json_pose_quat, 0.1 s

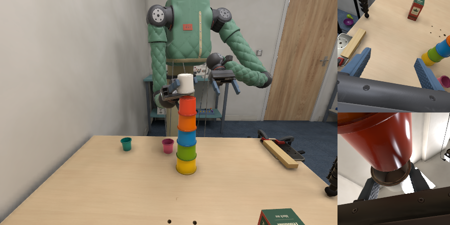R 805 -284 342, 87 7 48, -11 99 6, 51. L 669 -29 262, 79 -7 -61, -9 -100 0, 86. Camera 1275 -456 426, -91 22 -35, 24 97 -2
{"right": {"position": [0.805, -0.284, 0.342], "rotation": [0.859, -0.005, 0.508, 0.064], "gripper": 0.051}, "left": {"position": [0.669, -0.029, 0.262], "rotation": [0.019, 0.895, -0.040, 0.443], "gripper": 0.086}}

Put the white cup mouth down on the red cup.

{"right": {"position": [0.806, -0.275, 0.330], "rotation": [0.867, -0.023, 0.496, 0.041], "gripper": 0.049}}
